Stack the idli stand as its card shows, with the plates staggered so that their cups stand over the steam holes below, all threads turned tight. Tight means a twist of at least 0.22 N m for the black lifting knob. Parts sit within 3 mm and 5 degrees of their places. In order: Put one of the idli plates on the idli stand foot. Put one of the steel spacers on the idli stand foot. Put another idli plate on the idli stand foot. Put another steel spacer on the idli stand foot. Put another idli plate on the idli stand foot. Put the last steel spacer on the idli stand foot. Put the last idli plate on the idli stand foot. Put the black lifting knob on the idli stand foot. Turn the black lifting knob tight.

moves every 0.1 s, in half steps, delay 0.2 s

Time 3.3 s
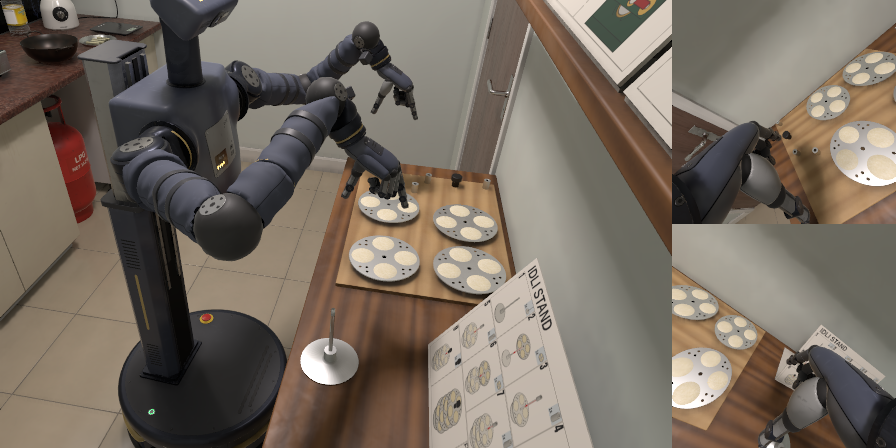C536 R523631461500600500598500478072t515488623i516605624m506544574r490540566l478539560e463604396 L546640587500600500402500522072t515512623i516395624m506456574r490460566l478461560e482644636

hold
hold
hold
hold
hold
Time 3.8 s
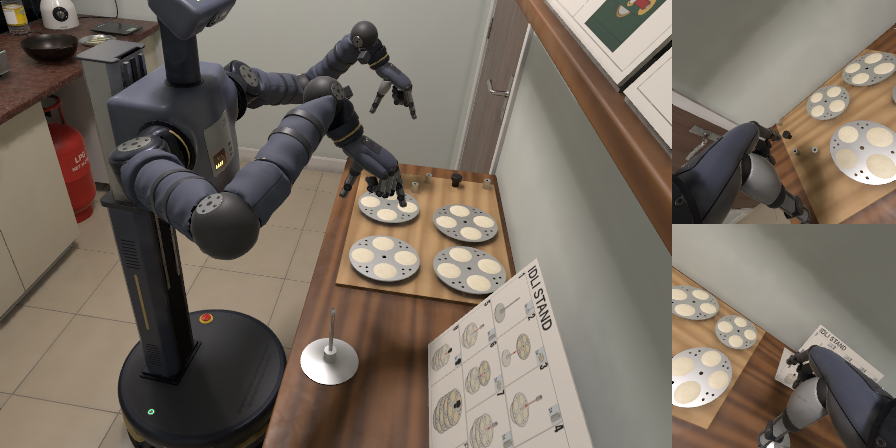C536 R522630461500600500598500478072t515488623i516605624m506544574r490540566l478539560e463604396 L546639587500600500402500522072t515512623i516395624m506456574r490460566l478461560e481645636

hold
R512510499t500502501i500498501 L509508487t500498501i500502501e502494501
R524522501t500505501i500496501 L516516472t500495501i500504501e507492499
R542538501505500498500i499496501 L529526454496500500500e521506484
R558550500510498498500i499496501 L541536440490500502500i500504501
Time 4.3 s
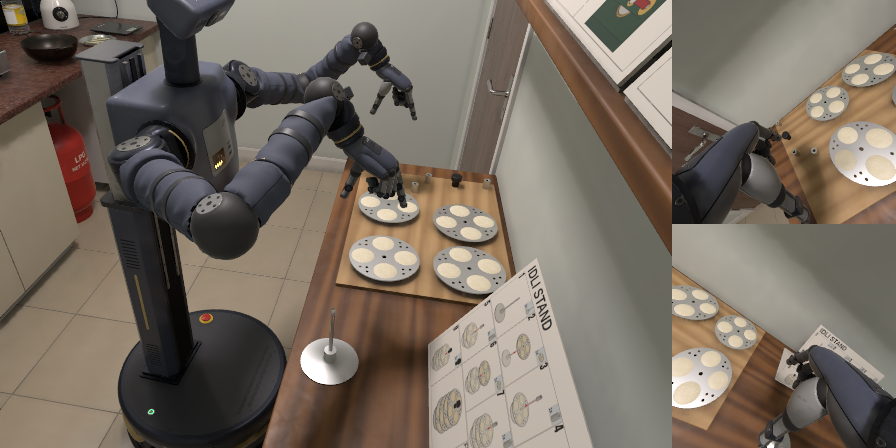C536 R524631461500600500598500478071t515488623i516604624m506544574r490540566l478539560e463604396 L546640585500600500402500522070t515512623i516396624m506456574r490460566l478461560e481644636

R570558499515498496500t500507502i500492502m500500499r500500499l501500499 L550544427487498503500t500493502i500508502m500500499r500500499l501500499
R574564499518500495500t500502500i500498500m501500500r500499500l501500500 L551546420485498504500t500498500i500502500m501500500r500499500l501500500
R576568500521500495500t500504501i500494501r500500499l500500499 L551548420483498503500t500496501i500505501l500500499
R576568500521498495500t500510502i500489501m500500497r500500497l500500498 L550548422481498502500t500492502i500509501m500500497r500500498l500500498
R576568500521498495500t500499500i500503500m499500500r500500501l500500501 L551548420481498502500t500486503i500515502r500500497
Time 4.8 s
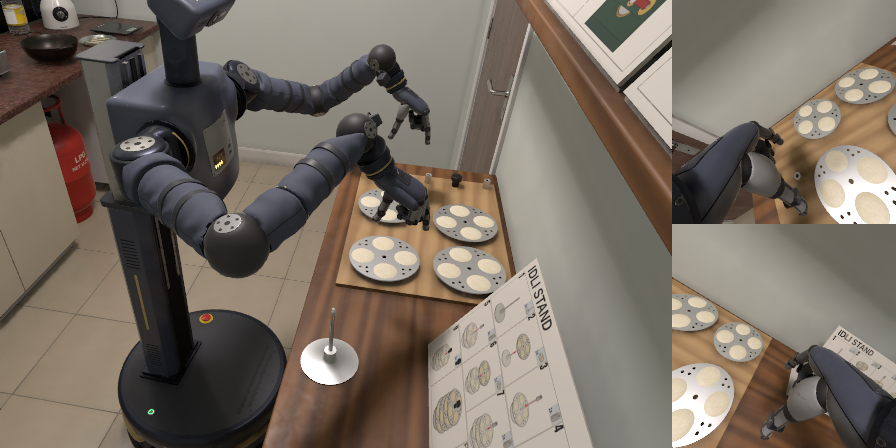C536 R540646461502599512598501479060t515495625i515597626m506544574r490540566l479539559e467613397 L558651567497599490402499521060t515505625i516403626m506456574r490460566l479461559e491650626

R576566500521498493500t500499500i500501500r500500501l500500501 L551548420481498502500t500490502i500511502l501499497
R579568499521500493500t500493498i500509498m500500502r500500502 L553548421482500500500t499508497i499489498m500500503r500500502l500500502
R579568499519500494500 L553548421482498500500r500500502l500500502
R578566501519500494500i500504499 L553548421483498503500t500511497r500500502
R575566502521498495500 L553548421483498503500t500505499r500500501
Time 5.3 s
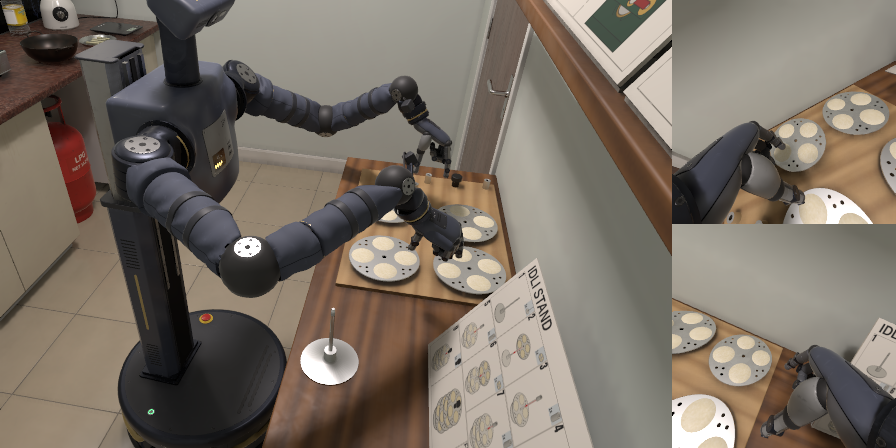C536 R561664462506595530598501480059t515496625i515597626m506544574r490540566l478539560e471626401 L572664545495596474402500520050t515498626i515409627m506457573r490460564l479461558e498659611

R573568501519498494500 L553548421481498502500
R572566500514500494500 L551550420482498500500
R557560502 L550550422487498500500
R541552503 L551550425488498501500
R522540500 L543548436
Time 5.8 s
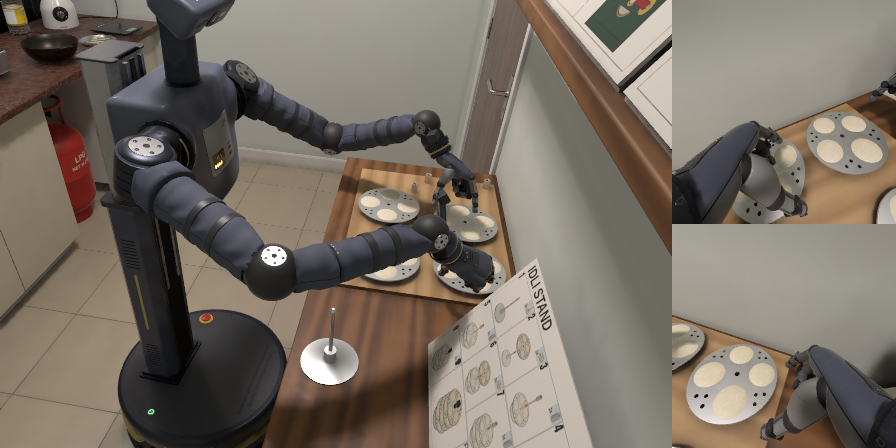C536 R579680462508590543598500482062t515495625i515599625m506544574r490540566l478539560e478637411 L584675526493591460402500519062t515506624i515401625m506456574r490460566l478461559e504665592

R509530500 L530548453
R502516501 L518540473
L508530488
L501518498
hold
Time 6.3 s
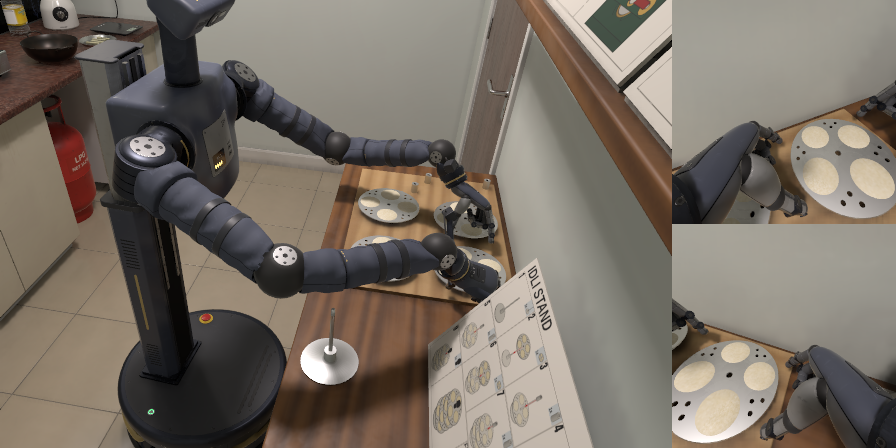C536 R585690462509589544598499481062t515495625i515599625m506544574r490540566l478539560e481642418 L594688510492589456402500518062t515506624i515401625m506456574r490460566l478461559e507665578

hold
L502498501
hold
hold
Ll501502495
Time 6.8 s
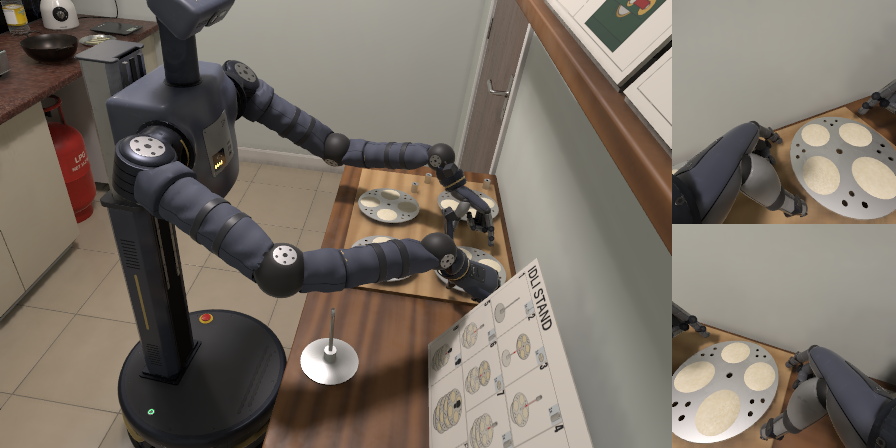C536 R585690463509589544598499481062t515495625i515599625m506544574r490540566l478539560e481642418 L594690510493589456402501518062t515506624i515401625m506456574r490460566l478461559e507666577

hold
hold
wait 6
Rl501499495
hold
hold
